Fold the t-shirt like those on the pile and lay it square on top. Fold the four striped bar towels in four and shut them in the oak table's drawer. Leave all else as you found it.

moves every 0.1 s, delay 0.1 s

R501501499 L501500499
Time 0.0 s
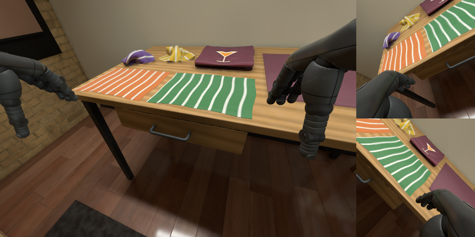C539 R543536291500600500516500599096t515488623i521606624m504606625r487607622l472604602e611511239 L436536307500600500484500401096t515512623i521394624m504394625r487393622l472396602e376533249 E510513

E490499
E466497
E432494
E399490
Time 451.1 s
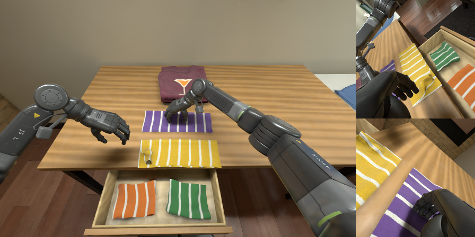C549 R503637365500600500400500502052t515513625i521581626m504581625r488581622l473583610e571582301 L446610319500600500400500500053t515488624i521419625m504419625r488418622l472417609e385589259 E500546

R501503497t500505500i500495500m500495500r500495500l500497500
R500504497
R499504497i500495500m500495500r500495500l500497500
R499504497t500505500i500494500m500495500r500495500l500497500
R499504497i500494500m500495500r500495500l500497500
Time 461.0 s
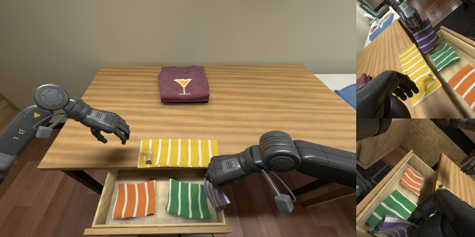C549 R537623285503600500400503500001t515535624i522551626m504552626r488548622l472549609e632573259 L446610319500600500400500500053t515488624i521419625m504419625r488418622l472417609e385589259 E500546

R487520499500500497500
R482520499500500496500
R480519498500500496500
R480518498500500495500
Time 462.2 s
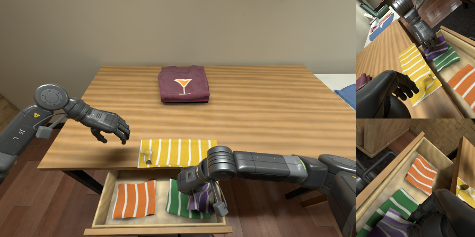C549 R515644285523597500403523500000t516536624i522551626m503552626r488547622l472549609e606594279 L446610319500600500400500500053t515488624i521419625m504419625r488418622l472417609e385589259 E500546

R483519498500500495500
R483519498501500495500
R482519499501500495500
R482518499500500495500
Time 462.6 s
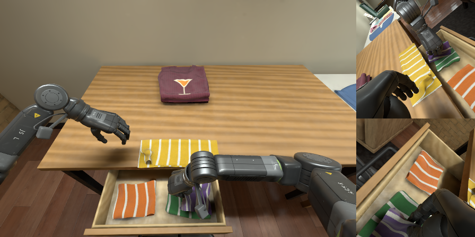C549 R509652285530595500405530500000t516536624i522551626m503551626r488547622l472549609e595599283 L446610319500600500400500500053t515488624i521419625m504419625r488418622l472417609e385589259 E500546

R482517499500500495500
R482517499500500496500
R483515498501499496500
R485513498501500496500
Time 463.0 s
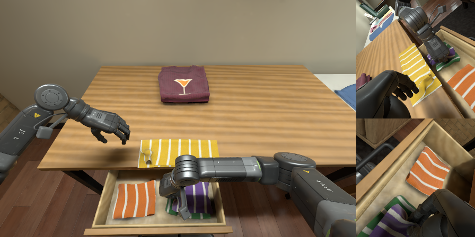C549 R501658285536593500407536500000t516536624i522551626m503551626r488547622l472549609e584603285 L446610319500600500400500500053t515488624i521419625m504419625r488418622l472417609e385589259 E500546

R488510499500500497500
R492508499500500498500
hold
hold
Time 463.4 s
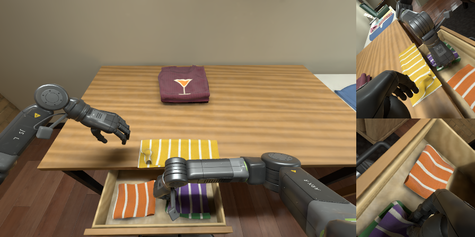C549 R498661285539592500408539500000t516536624i522551626m503551626r488547622l472549609e579604286 L446610319500600500400500500053t515488624i521419625m504419625r488418622l472417609e385589259 E500546

R501501499
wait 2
Rt503527488i497484493m501493496r499503500l499503501
Rt501508496i499505500m500507499r499514502l497512502
Rt499484500i500524501m500521500r499527502l498525502
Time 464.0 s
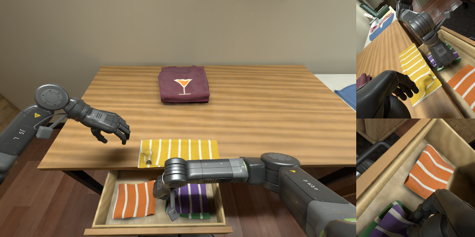C549 R498661285539592500408539500001t516537624i523552626m504552626r487551622l471552610e579604286 L446610319500600500400500500053t515488624i521419625m504419625r488418622l472417609e385589259 E500546

Rt499475501i500528500m501524500r500526500l501530499
Rt499473501i498524498m501518499r501517498
Rt500486500i499512498m500513499r501508498
Rt500496500i499504499m500507500r501506499l501504499
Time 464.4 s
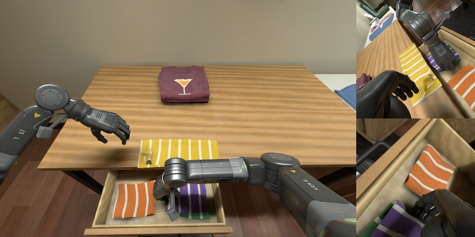C549 R498661285539592500408539500051t515513624i521580625m504577625r487577622l472582609e579604286 L446610319500600500400500500053t515488624i521419625m504419625r488418622l472417609e385589259 E500546

hold
Rr500503500
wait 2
R501500499
R501499499
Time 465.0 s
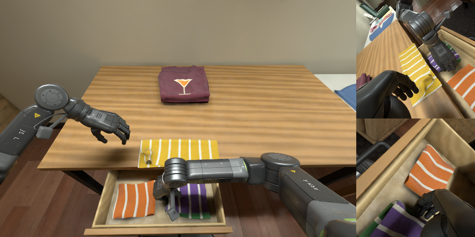C549 R498661285539592500408539500054t515512625i521581625m504581626r488581622l472583609e579604286 L446610319500600500400500500053t515488624i521419625m504419625r488418622l472417609e385589259 E500546

hold
R501498499
hold
R500498499
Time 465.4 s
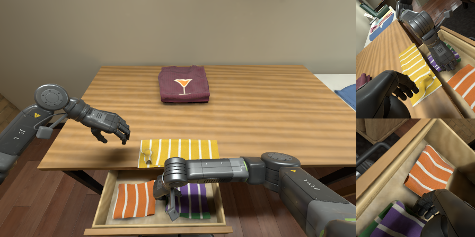C549 R498660285539592500408539500054t515512625i521581625m504581626r488581622l472583609e579604286 L446610319500600500400500500053t515488624i521419625m504419625r488418622l472417609e385589259 E500546

R500498498
R499498498
R499498498
R498498499
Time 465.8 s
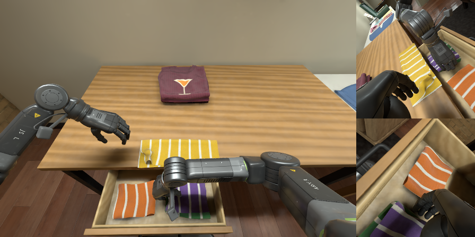C549 R497659285539592500408539500054t515512625i521581625m504581626r488581622l472583609e579604286 L446610319500600500400500500053t515488624i521419625m504419625r488418622l472417609e385589259 E500546

R497497499
R496496499
R495494499
R495489499
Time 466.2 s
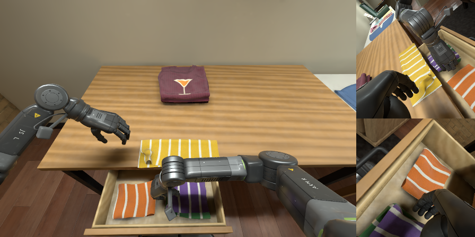C549 R495657285539592500408539500054t515512625i521581625m504581626r488581622l472583609e577603287 L446610319500600500400500500053t515488624i521419625m504419625r488418622l472417609e385589259 E500546

R496484499
R497476499
R499468499
R501465498
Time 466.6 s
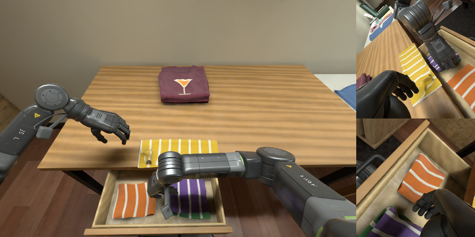C549 R494648285539592501408539500054t515512625i521581625m504581626r488581622l472583609e575600290 L446610319500600500400500500053t515488624i521419625m504419625r488418622l472417609e385589259 E500546

R505469499500500502500
R510470499500500504500
R516465500500500506500
R519463500500500506500
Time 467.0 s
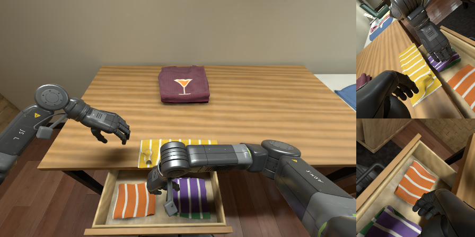C549 R497634285534594501406534500054t515512625i521581625m504581626r488581622l472583609e579596292 L447610319500600500400500500053t515488624i521419625m504419625r488418622l472417609e385589259 E500546

R522464501500500506500
R525470501500500506500
R528474503500500506500
R532479504499500505500
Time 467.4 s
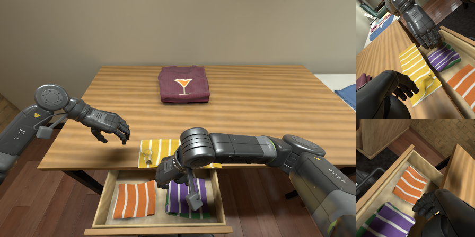C549 R506621286526597501403526500054t515512625i521581625m504581626r488581622l472583609e591590291 L447610319500600500400500500053t515488624i521419625m504419625r488418622l472417609e385589259 E500546

R536480505499500505500
R540482506500500506500
R543483508500500506500
R545486509500500505500
